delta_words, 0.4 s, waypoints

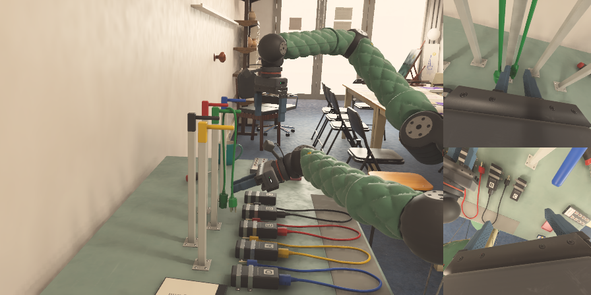R 156 227 1324, 0 100 0, -52 0 85, 110. L 50 404 1139, -90 42 13, 14 -1 99, 28. Camera 525, 0 25 97, 100 -2 0

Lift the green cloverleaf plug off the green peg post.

R right 0 tipaway 0 L left 23 down 12 away 4 ccw 7
